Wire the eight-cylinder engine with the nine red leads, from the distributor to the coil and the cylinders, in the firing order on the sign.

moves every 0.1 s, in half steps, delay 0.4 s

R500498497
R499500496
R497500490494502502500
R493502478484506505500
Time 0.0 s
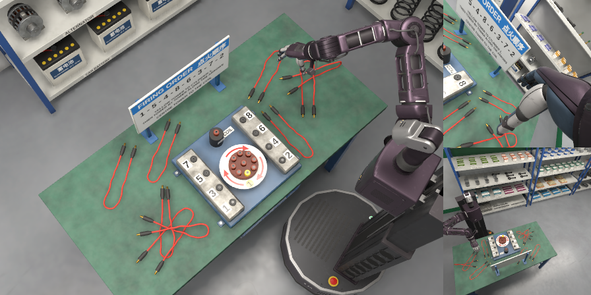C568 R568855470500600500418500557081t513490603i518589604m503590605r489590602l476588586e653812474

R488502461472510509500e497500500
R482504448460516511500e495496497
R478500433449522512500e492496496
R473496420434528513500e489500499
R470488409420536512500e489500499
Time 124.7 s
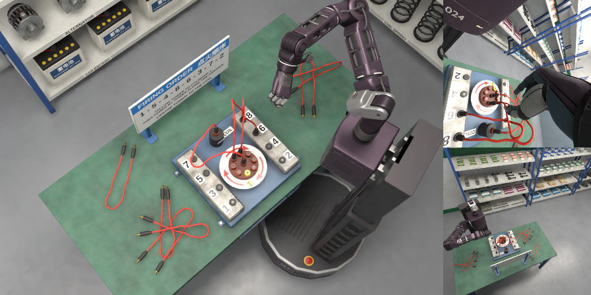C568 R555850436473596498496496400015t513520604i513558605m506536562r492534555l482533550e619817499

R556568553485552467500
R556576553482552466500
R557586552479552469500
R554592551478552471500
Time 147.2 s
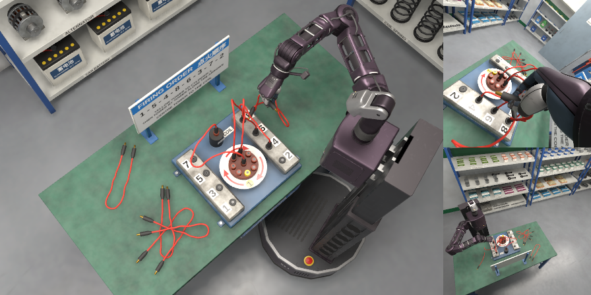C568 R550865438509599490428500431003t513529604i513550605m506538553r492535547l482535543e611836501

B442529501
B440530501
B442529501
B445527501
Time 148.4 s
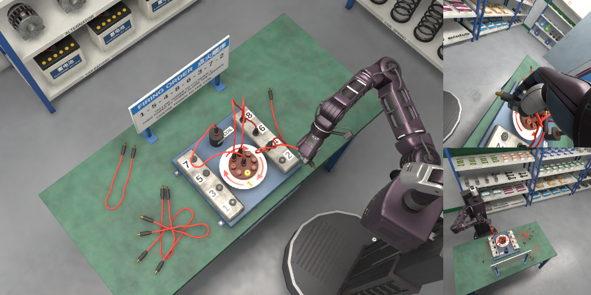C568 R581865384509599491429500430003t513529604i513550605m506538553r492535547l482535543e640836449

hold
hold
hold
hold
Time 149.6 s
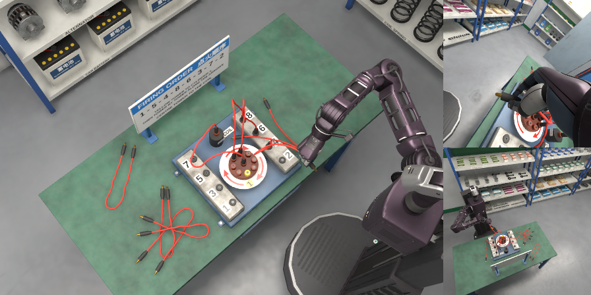C568 R580865384509599491429500430003t513529604i513551605m506538553r492535547l482535543e640836449

R421512489538512533500
R410512486544512539500
R403510486548512541500
R393506485548512541500
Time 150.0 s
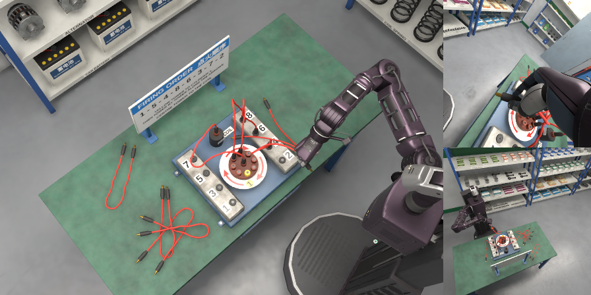C568 R574866384500600500427500432003t513529604i513551605m506538553r492535547l482535543e636834447

R386502484549512538500
R378506487550512537500
R379516489549512536500e412500420
R400552497545512532500e428524434
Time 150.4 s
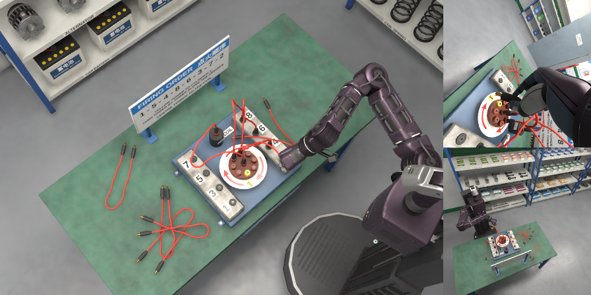C568 R555868383477593530422500438003t513529604i513550605m506538553r492535547l482535543e622829439

R428588508538510529500
R453608523528506520500
R468604536520504514500
R473590544512502509500
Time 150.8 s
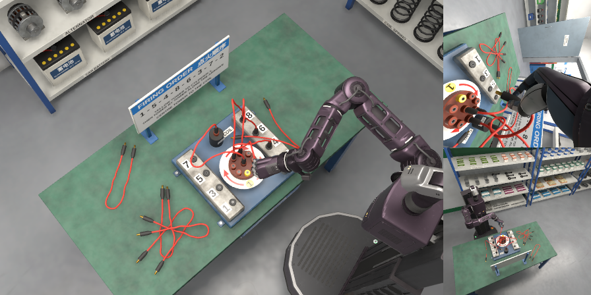C568 R532871382462572558417501444002t514529604i513551605m506538553r492535547l482535543e606829425

R473572549509502507500e502550508
R472556547507500503500e501534506
R477540539t502524488i505474486r499501499
R486524523
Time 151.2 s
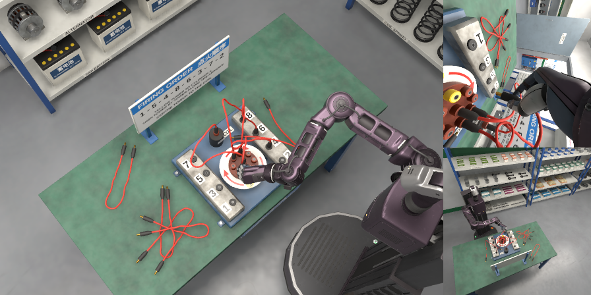C568 R524890388457559569415500447002t514529604i513551605m506538553r492535547l482535543e601843422

R495510510
hold
hold
hold
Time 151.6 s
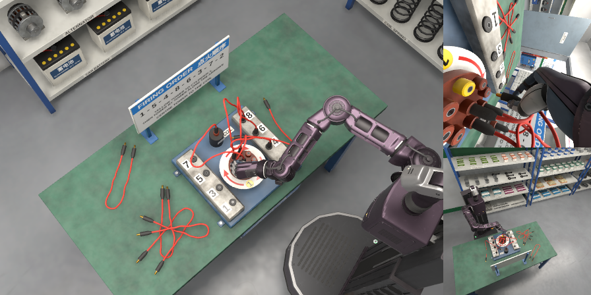C568 R520899396457556571415500447002t514529604i514551605m506538553r491536547l482535543e602848423

hold
hold
R502496499
hold
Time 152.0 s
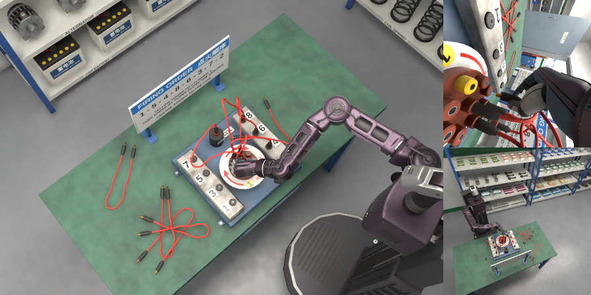C568 R519899396456556570415500447003t514529603i514550605m506538553r491536547l482535543e602849423

hold
hold
hold
hold
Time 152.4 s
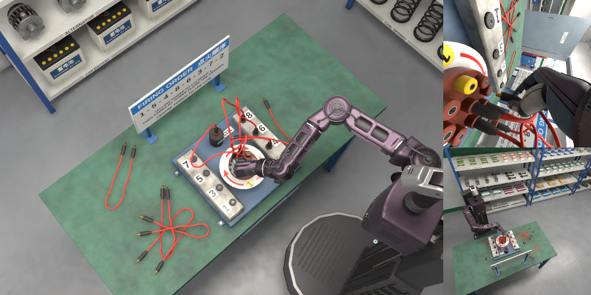C568 R520899396456556570415500447003t514529603i514550605m506538553r491536547l482535543e602848423

hold
hold
hold
hold
hold
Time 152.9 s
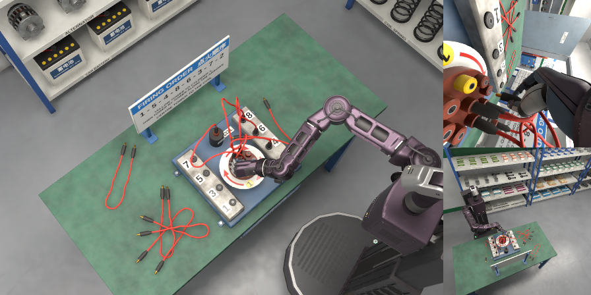C568 R520898396456556570415500447003t514529603i514550605m506538553r491536547l482535543e602848423

hold
hold
hold
R501500497497500499500
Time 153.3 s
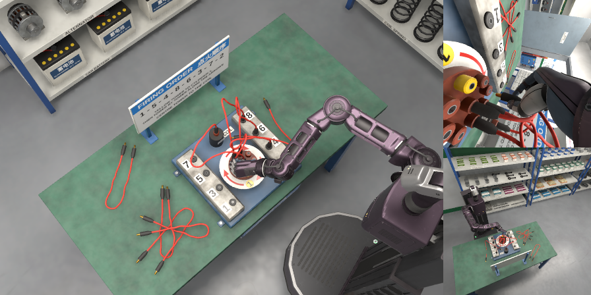C568 R520898396456556570415500447003t514529603i514550605m506538553r491536547l482535543e602848423

R501504497493500497500
R501506497491500496500
R501506497491500496500
R499502498493500497500
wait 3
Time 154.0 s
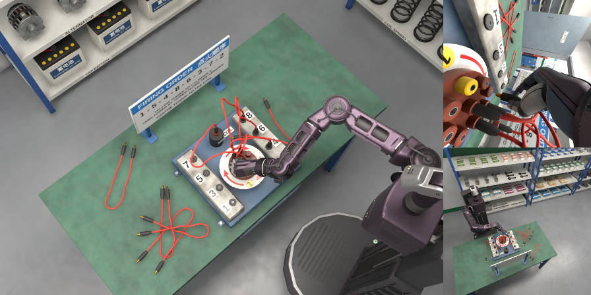C568 R520899396457560568415499447003t514529603i514550605m506538553r491536547l482535543e602849424

hold
hold
hold
hold
hold
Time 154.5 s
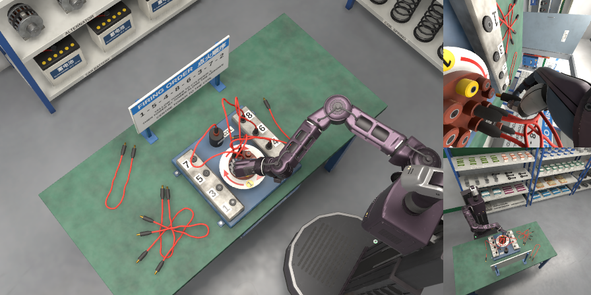C568 R519900396458562567415499448003t514529603i514550605m506538553r491536547l482535543e602849424

hold
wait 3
R503506498
R503514498
R503518498
